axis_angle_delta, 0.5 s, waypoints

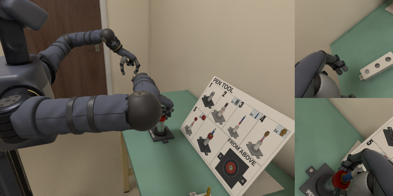R 557 -28 93, 0 0 -100, 98 20 0, 32, tips 16 23 124, 24 70 126, 6 70 125, -10 41 57, -21 41 52. L 489 284 216, 0 0 -100, -100 1 0, 50, tips 15 -14 124, 24 -79 126, 6 -79 125, -10 -40 66, -21 -39 59. Base. Camera 252 -759 564, 28 86 -43, 95 -31 1

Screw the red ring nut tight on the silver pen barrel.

right position: 0.0 0.0 0.0; rotation: -0.01 0.00 -1.00 63.4; gripper: 1.7; thumb: 0.2 1.9 -0.5; index: -0.2 -1.2 -0.3; middle: 0.0 -0.8 -0.2; ring: 0.0 0.2 -0.1; little: 0.0 0.1 -0.1
left position: 0.0 0.0 0.0; thumb: 0.0 0.0 -0.1; index: 0.0 0.0 0.0; middle: 0.0 0.0 0.1; ring: 0.0 0.0 -0.1; little: 0.0 0.0 0.0
base: 0.0 0.0 0.0
